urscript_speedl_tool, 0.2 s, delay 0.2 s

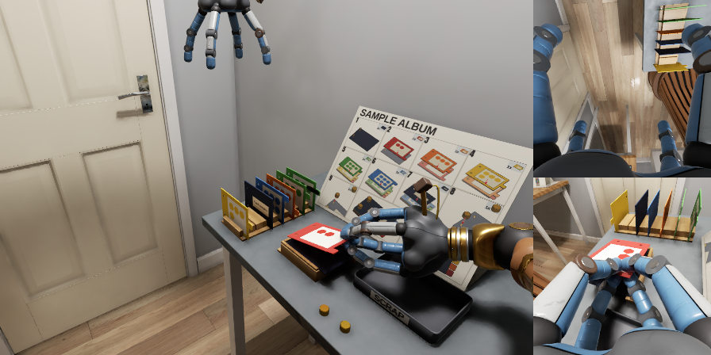R 170 413 552, -85 26 46, 47 77 44, 1, tips 0 -11 177, 10 -1 178, 0 10 178, -11 0 177. L -107 104 926, 0 100 0, 97 0 -23, 195, tips 0 110 179, 110 0 179, 0 -110 179, -110 0 179. Base. Camera 496, 0 45 89, 100 0 0

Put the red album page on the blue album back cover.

speedl(in_tool([-0.002, 0.004, 0.000, 0.00, 0.00, 0.00]), a=5) # right
rq_move(255) # right
set_thumb([0.000, 0.000, 0.000]) # right
set_index([0.000, 0.000, 0.000]) # right
set_middle([0.000, 0.000, 0.000]) # right
set_ring([0.000, 0.000, 0.000]) # right
speedl(in_tool([0.000, 0.000, 0.000, 0.00, 0.00, 0.00]), a=5) # left
rq_move(0) # left
set_thumb([0.000, 0.000, 0.000]) # left
set_index([0.000, 0.000, 0.000]) # left
set_middle([0.000, 0.000, 0.000]) # left
set_ring([0.000, 0.000, 0.000]) # left
set_base([0.000, 0.000, 0.00])
